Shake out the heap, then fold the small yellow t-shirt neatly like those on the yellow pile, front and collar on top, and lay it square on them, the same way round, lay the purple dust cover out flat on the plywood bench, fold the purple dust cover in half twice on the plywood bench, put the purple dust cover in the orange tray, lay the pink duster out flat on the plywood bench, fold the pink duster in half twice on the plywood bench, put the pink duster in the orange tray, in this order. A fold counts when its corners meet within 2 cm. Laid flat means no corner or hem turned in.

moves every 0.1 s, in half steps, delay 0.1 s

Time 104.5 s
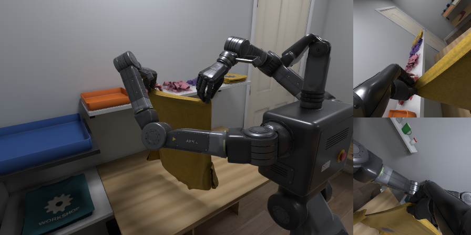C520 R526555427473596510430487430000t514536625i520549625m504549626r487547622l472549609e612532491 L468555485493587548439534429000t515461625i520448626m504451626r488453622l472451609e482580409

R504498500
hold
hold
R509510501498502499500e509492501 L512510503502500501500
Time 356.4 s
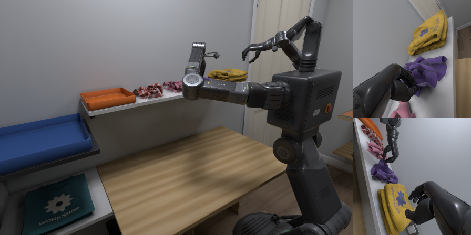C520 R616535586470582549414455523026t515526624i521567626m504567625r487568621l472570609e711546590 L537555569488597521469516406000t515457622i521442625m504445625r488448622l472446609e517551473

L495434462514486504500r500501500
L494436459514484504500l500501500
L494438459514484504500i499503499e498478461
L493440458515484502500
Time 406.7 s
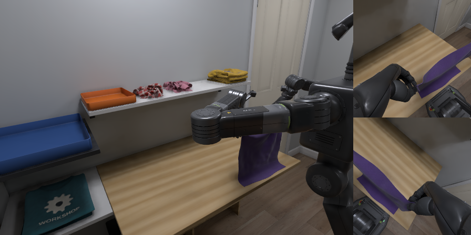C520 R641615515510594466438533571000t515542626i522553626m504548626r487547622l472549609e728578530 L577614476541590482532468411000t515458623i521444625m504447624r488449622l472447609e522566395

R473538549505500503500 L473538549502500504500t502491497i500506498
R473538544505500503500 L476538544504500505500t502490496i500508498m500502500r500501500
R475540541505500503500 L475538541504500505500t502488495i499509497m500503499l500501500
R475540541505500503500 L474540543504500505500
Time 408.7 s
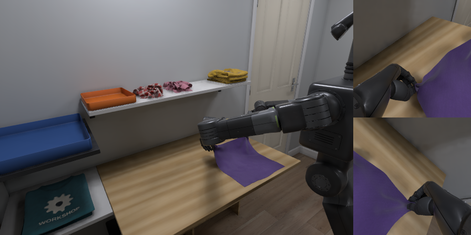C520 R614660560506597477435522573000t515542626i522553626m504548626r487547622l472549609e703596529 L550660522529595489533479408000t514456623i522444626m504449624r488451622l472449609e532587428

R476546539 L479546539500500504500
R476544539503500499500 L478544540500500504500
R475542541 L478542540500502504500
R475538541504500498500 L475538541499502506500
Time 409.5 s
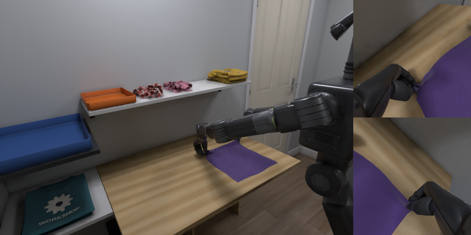C520 R605676575508597478436522573000t515542626i522553626m504548626r487547622l472549609e680600525 L541676536524596486533478408000t514456622i522444626m504449624r488451622l472449609e549596448

Lt502497499i499504498m500499500
L502498497502500501500i499505498m500500499r500501500l500501500
L501498498t502496499m500501500
hold
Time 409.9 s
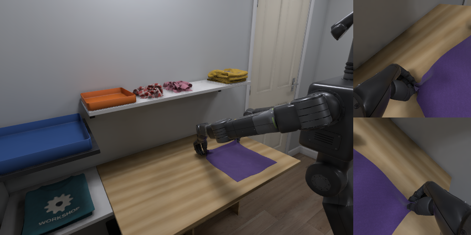C520 R605676575508598479436521574000t515542626i522553626m504548626r487547622l472549609e679600524 L541676537523596487533479408000t514456623i521444626m504448624r488451622l472449609e549596448

hold
hold
R500496496 L501496498
hold
hold
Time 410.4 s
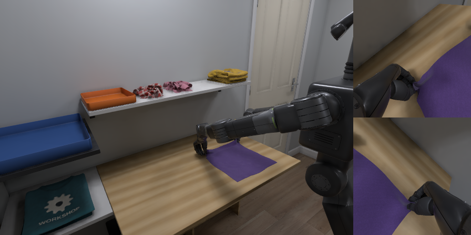C520 R605676575508597479436521574000t515542626i522553626m504548626r487547622l472549609e679600524 L541676537523596487533479408000t514456623i521444626m504449625r488451622l472450609e549596448

hold
hold
hold
hold
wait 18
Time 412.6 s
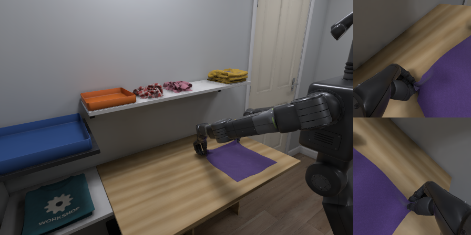C520 R605676575508597479436521574000t515542626i522553626m504548626r487547622l472549609e679600524 L541676537523596487533479408000t514457623i521444626m504449625r488451622l472450609e550596448

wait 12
L502496497
R502498497
R506498494 L506496494 B502501500
R510498492 L510496492 B505502500
R513498489 L513498489 B507503500
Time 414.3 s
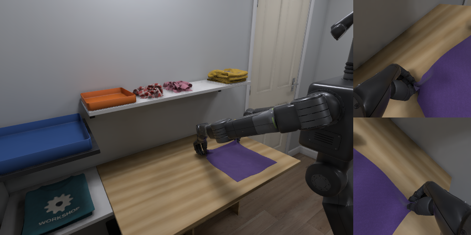C520 R605676575508598479436521574000t515542626i522553626m504548626r487547622l472549609e679600525 L541676537523596487533479408000t514457623i521444626m504449625r488451622l472450609e549596448

R516498489e525496508 L516500486 B509504500
R520496486 L519498484e483492485 B511505500
R522494483 L522496483 B512505500
R524498480 L525496482 B513505500
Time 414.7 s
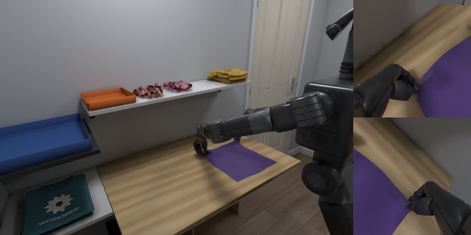C520 R605676575508598480436521574000t515542626i522553626m504548626r487547622l472549609e681600528 L541676536523596487533479408000t514457623i521444626m504449625r488452622l472450609e543595447

R527498479 L527498479 B514506500
R529498480 L527498479 B515507500
R527498479 L527498479 B515507500
R527498479 L527498479 B515506500
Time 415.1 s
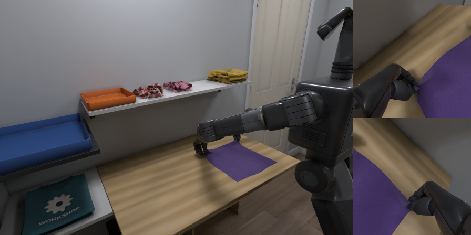C520 R605676575508598480436521574000t515542626i522553626m504548626r487547622l472549609e684601533 L541676537523596487533479408000t514457623i521444626m504449625r488452622l472450609e534594447

R527498479 L527498479 B515506500
R528498482 L526498481 B514506500
R525498482 L525498482 B513506500
R521496485 L522498483 B512505500
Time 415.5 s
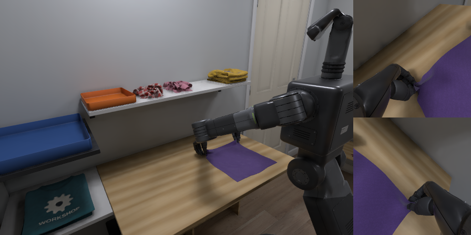C520 R605676575508598480436521574000t515542626i522553626m504548626r487547622l472549609e686601537 L540676537523596487533479408000t514457623i521444626m504449625r488452622l472450609e527595448

R518498485 L518496485 B510504500
R514498488 L514496488 B508503500
R513498489 L515496491 B506503500
R509496494 B504502500
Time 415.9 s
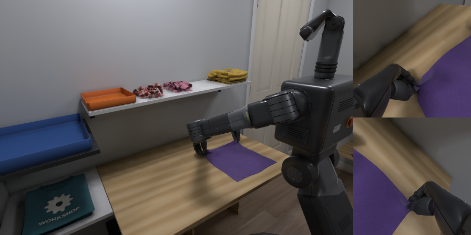C520 R604676575508598479436521574000t515542626i522553626m504548626r487547622l472549609e687601539 L540676537523596487533479408000t514457623i521444626m504449625r488452622l472450609e522595449

R503498495 L505498496
hold
hold
hold
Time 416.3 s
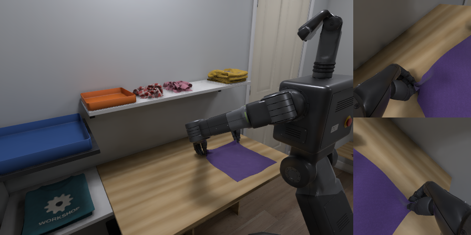C520 R604676575508597479436521574000t515542626i522553626m504548626r487547622l472549609e687601540 L540676537523596487533479408000t514457623i521444626m504449625r488452622l472450609e521595449

hold
R499500502493502500500 L496500500496498488500
R501502503484504500500 L493502500493494477500
R500502504480504502500 L490502501490492470500
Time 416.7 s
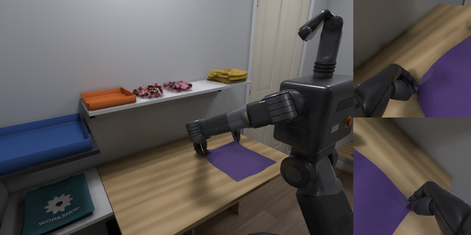C520 R605676575508597478436522574000t515542626i522553626m504548626r487547622l472549609e687601540 L540676537526596486533477408000t514457623i521444626m504449625r488452622l472450609e521595449

R500502504482502503500m501494497 L493502500491494473500
R501500505488502500500t501513495i499491496m500500498r500505500l499505501 L495500501494496482500t501501500i500502499m500496500r499495500l499495500
R501498503t500497499i500505500m500511500r500510500l499510501 L496498502t501510501i500494500m500491501r499486501l499489501
R497498505t500485499i499513499m500521502r500518500l499516500 L493498503t501516501i500490500m500485501r500484500l500483500
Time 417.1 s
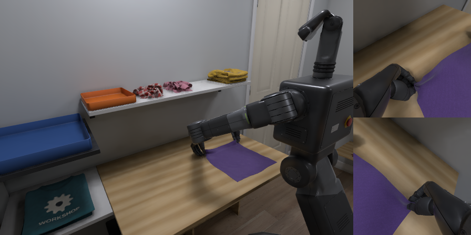C520 R604677576507594466437531572000t515542625i522554627m504548626r487548622l472550609e684601540 L539677537543588482532466412000t514457623i521444626m504448625r488451622l472449609e523597451

R498498508t500483499i499513499m500518500r500513500l501516499 L489496503t500515501i500489500m500487500r501489500
R497496512t500485500i499511499r501509500 L484498504r500492499
R498496515t500494500i500504500m500502499r501505500 L480498506l501496500
R497494517 L476498504r500497500
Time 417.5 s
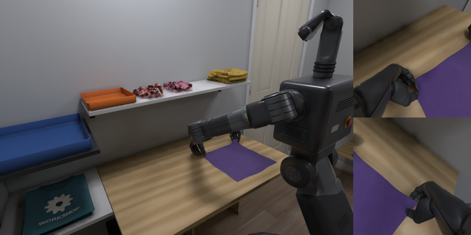C520 R604677578507594466438531572025t515527624i521567626m504568626r487564622l472568609e682601540 L537677538543588482532466412025t515473624i521433625m504433625r488435622l472433609e524597452

R497494520m500499500r500502500 L475496503
R499494521 L473494502
R500494519 L473492502
R501490517 L473488498
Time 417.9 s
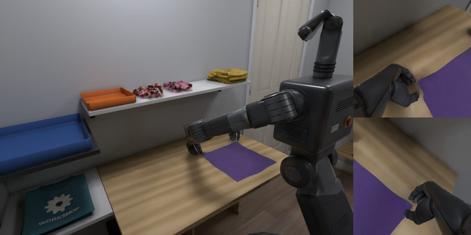C520 R603676582507594466438531572027t515526624i521568626m504567626r488567622l473569609e679601540 L532676539543588482532466412027t515474624i521432625m504432625r488432622l473431610e525597453

R502484515 L479480496
R502470513 L485466493
R503456507 L491454492
R504444500 L496444491
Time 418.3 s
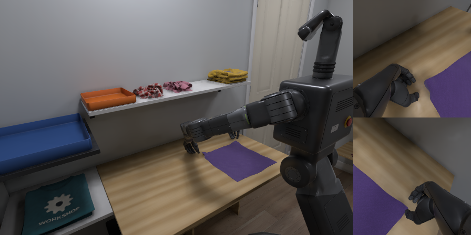C520 R603674586507594466438531572027t515526624i521567626m504567626r488567622l473569609e677599541 L527673539543588482532466412027t515474624i521432625m504432625r488432622l473431610e524596453

R507442493 L504442490e474466484
R506446490 L506450490
R506458490 L506464490
R504476493 L504480493
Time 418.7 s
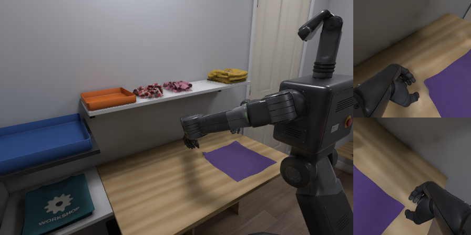C520 R604663585507594466438531572027t515526624i521567626m504567626r488567622l473570609e682595543 L527662538543589482532466412027t515474624i521432625m504432625r488432622l473431610e518589449

R502488497 L502490497
hold
hold
hold
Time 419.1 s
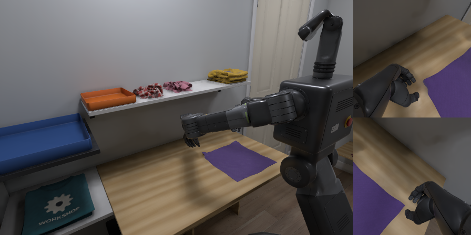C520 R605660584507594466438531572027t515526624i521567626m504567626r488567622l473570609e683594544 L527660537543588482532466412027t515474624i521432625m504432625r488432622l473431610e517588448

R500498496502494501500t500498500i500502500m500502500r500502500l500502500 L505496499501508503500
R500498496505486503500 L512496500504516505500
R501498494508476502500l500502500e505494503 L517498503506526509500
R501496494510470504500 L520500503508532510500
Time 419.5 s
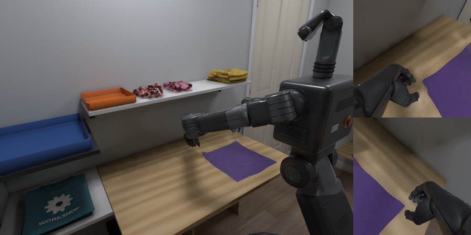C520 R604660584508594468433529568030t515524625i521569626m504569626r488569622l473571609e684594543 L529660537540590480526468409027t515474624i521432625m504432625r488432622l473431610e517588448

R500496493511468505500 L522498502510534511500
R501496491511468505500 L524498503510536511500
R501498491511468502500 L524500503510536511500
R501496491511468502500 L524500503510536511500
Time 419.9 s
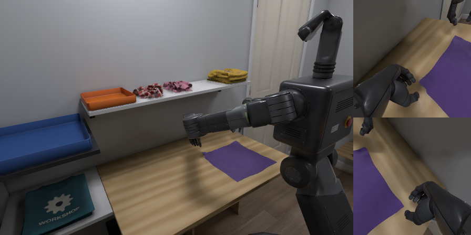C520 R605660583512597478418522553031t515524624i521569626m504569626r488569622l473572609e686594544 L532660538527594478505475403027t515474624i521432625m504432625r488432622l473431610e518589449

R501496491510468504500 L524500503510534511500
R501496491511468505500 L524502503509534512500
R501498491511468505500 L524502503509536512500
R502498489511468505500 L525504501508536510500
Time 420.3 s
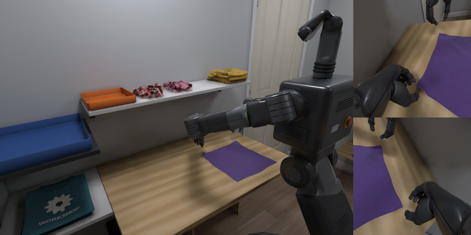C520 R605659582514598489408517535031t515524624i521569626m504569626r488569622l473572609e687594544 L537661539514597479483481403027t515474624i521432625m504432625r488432622l473431610e519590451

R502498489511468505500 L526504504509534508500
R502498489511468505500 L526506504509534508500e511502513
R502500492511468505500 L527508505510534506500
R504500490512466507500 L529512506510534504500
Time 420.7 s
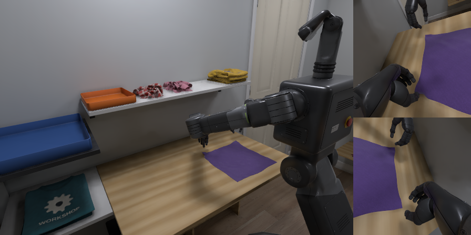C520 R605660581512599500402512514031t515524624i521569626m504569626r488569622l473572609e689595543 L541662540503598483460485410027t515474624i521432625m504432625r488432622l473431610e521592453

R502502489513464510500 L531520507511534502500
R502502489513464510500 L528522508510532504500
R504502490512466507500 L525524506510532504500
R504504490512466507500 L521526504508532502500
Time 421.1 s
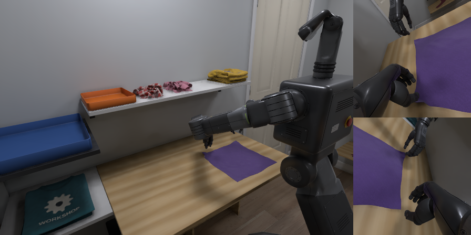C520 R605660580505599511401506489031t515524624i521569626m504569626r488569622l473572609e692596542 L547667543497599489440490421027t515474624i521432625m504432625r488432622l473431610e525595455

R504506490511466509500 L513526501509528501500
R504506490509464508500 L507528497506520501500
R504508490509464508500 L500528496502512501500
R501508491507464507500e489506498 L498528496500508500500
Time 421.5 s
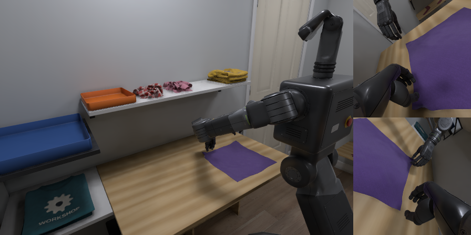C520 R605662579496598518406502465031t515524624i521569626m504569626r488569622l473572609e693598541 L549673543495600495427493432027t515474624i521432625m504432625r488432622l473431610e529599458

R501508494506472506500e491504499 L498524496
R500504496504480505500e493502500 L493516496
R500502496502488504500 L486508492
L478502486
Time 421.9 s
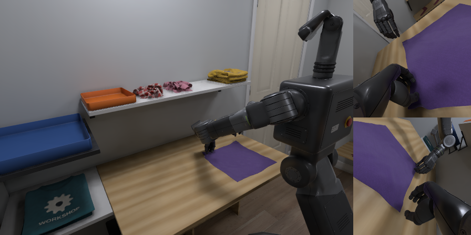C520 R605664578488597521414500449031t515524624i521569626m504569626r488569622l473572609e692599540 L548678543495600495425493434027t515474624i521432625m504432625r488432622l473431610e532601459

L474500482
L474498482500502500500
L474498482
L474498484
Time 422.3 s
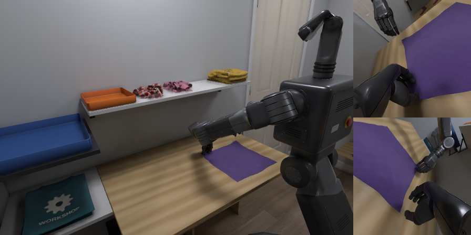C520 R605664578487597520414500448031t515524624i521569626m504569626r488569622l473572609e692599540 L543678540495600495425493435027t515474624i521432625m504432625r488432622l473431610e530601457

L474498484
L473496483e489492491
L471496482
L473496483
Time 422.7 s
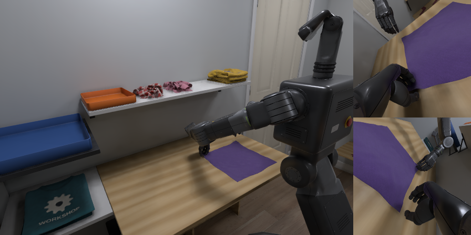C520 R605664578487597520414500448031t515524624i521569626m504569626r488569622l473572609e692599540 L538678537495600495425493435027t515474624i521432625m504432625r488432622l473431610e528601455

L473500483
L474498484
L474498484
L475496483t500502500i500498500m500498500r500498500l500498500
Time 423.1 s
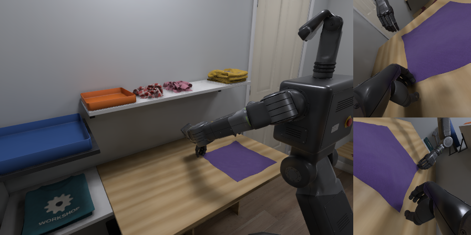C520 R605664578487597520414500448031t515524624i521569626m504569626r488569622l473572609e692599540 L532678534495600495425493435027t515474624i521432625m504432625r488432622l473431610e526600453

L479488485
L487476487
L497458489
L508446484
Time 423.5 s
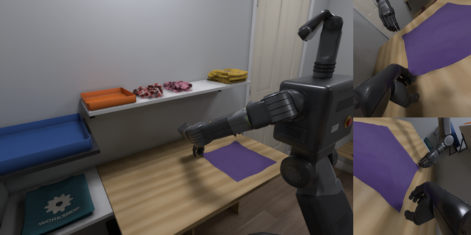C520 R605664578487597520414500448031t515524624i521569626m504569626r488569622l473572609e692599540 L528675531495600495425493435030t515476624i521431625m504430625r488430622l473429610e524600450

L521438480e465470465
L527442479e469470470
L521460485
R501498498
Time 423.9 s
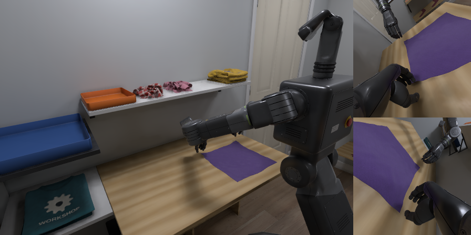C520 R605664578487597520414500448031t515524624i521569626m504569626r488569622l473572609e692599540 L532664528495600495425493435030t515476624i521431625m504430625r488430622l473429610e517594443

L504498498
hold
hold
hold
L522492495
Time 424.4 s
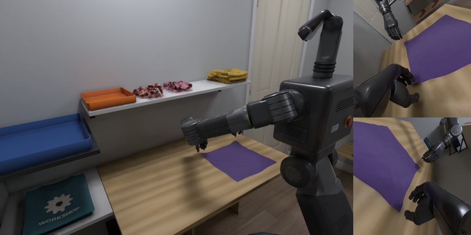C520 R605664578487597520414500448031t515524624i521569626m504569626r488569622l473572609e692599540 L533663528495600495425493435030t515476624i521431625m504430625r488430622l473429610e517593442

R501498498498500499500 L545486492503502499500
R503500499 L570480489503504499500
R503500499497500501500 L586478487501504498500
L595478486501506498500
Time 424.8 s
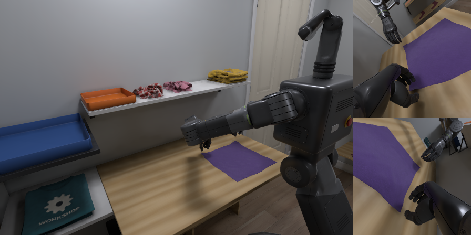C520 R605664578488597520414500448031t515524624i521569626m504569626r488569622l473572609e691599540 L541661527495600496424494436030t515476624i521431625m504430625r488430622l473429610e516593441

R501502498 L597482487501506498500
R501502498497502501500 L597484487501506498500e505498515
R503502499 L597486487501504498500
R503502499 L597490487501504498500
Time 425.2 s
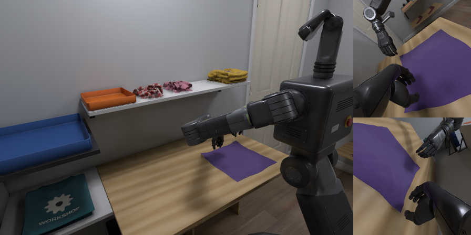C520 R605665578487598518414498449031t515524624i521569626m504569626r488569622l473572609e691600540 L560658524496600497421495439030t515476624i521431625m504430625r488430622l473429610e516593442

R501504498499500502500 L597494487501506498500
R501504498497500501500 L595494486502506497500
R501502498497500501500 L594494487502506497500
R501502498497500501500 L596498488
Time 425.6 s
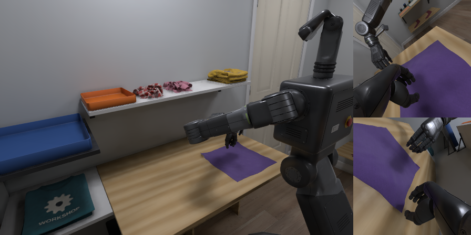C520 R606666578487598517414497449031t515524624i521569626m504569626r488569622l473572609e690600540 L580656522497600498419496441030t515476624i521431625m504430625r488430622l473429610e519595446

R501502498 L602500490503504499500
R503504499497500501500 L605504489503504499500e541518544
R503504499497500501500 L608508488500504500500
R501504498495500501500 L607510490500504500500
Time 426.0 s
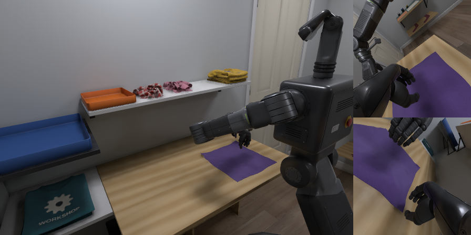C520 R606667578486598515414496449031t515524624i521569626m504569626r488569622l473572609e690601540 L601657520498600499417497444030t515476624i521431625m504430625r488430622l473429610e526599454

R501504498 L607514490501504498500
R501506498497500501500 L602516490501504498500
R502508497497498501500 L596520488501504498500
R502508497497500501500 L586524489
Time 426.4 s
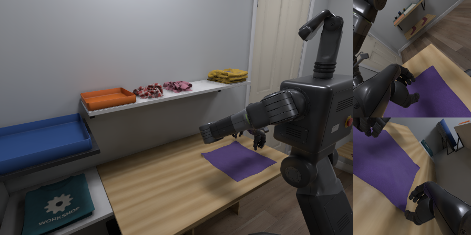C520 R606668578486598512414494449031t515524624i521569626m504569626r488569622l473572609e688602539 L622660518498600499416497446030t515476624i521431625m504430625r488430622l473429610e539605462

R501510498497500501500 L577530489501504498500
R499516497496500500500 L563538489
R499522497 L549550488
R501522498498500499500 L532552489
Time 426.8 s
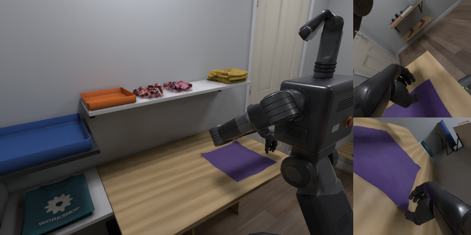C520 R607671578485598509414492449031t515524624i521569626m504569626r488569622l473572609e686603539 L639666517498600499414498448030t515476624i521431625m504430625r488430622l473429610e551611466

R499518497498500499500 L520546491
R500512496 L509526496
L502508497
hold
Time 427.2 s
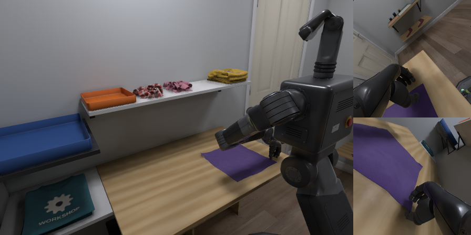C520 R607676578486599507414491449031t515524624i521569626m504569626r488569622l473572609e683605538 L644676515498600499415498448030t515476624i521431625m504430625r488430622l473429610e557616465

hold
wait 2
L497500498
hold
hold
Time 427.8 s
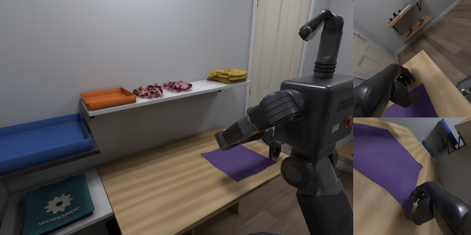C520 R607676578486599508414491449031t515524624i521569626m504569626r488569622l473572609e683605538 L643676515499600499415498448030t515476624i521431625m504430625r488430622l473429610e557616465

hold
R499500497 L499502497
R499508497 L499508497
R499516497 L499516497
R499518497 L499518497
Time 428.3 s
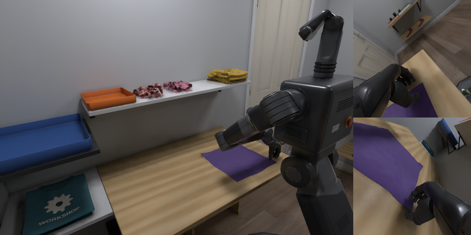C520 R607677578486599508414491449031t515524624i521569626m504569626r488569622l473572609e683605538 L643677515499600499415498448030t515476624i521431625m504430625r488430622l473429610e557616464

R499514497 L499514497
R501508498 L499508497
Rt499500500 L498506499
R499504497 Lt501499500
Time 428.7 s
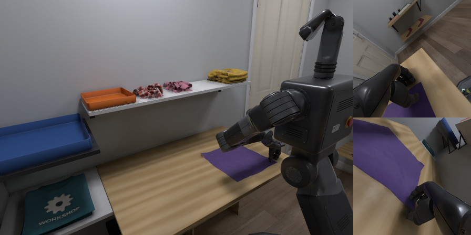C520 R607679578486599508414492449030t515524624i521569626m504569626r488569622l473572609e681606537 L644679515499600499415499448031t514476624i521431625m504430625r488430622l473429610e558617464

L498504499i499500500
R498502499
Rt500501500i500498500m500499500r500498500l500498500 L497502498t501497500r500504500l500504500
R496502495t500507499i500495499m500497499 L493502496t501492499i500502500m500502500r500505500l500505500
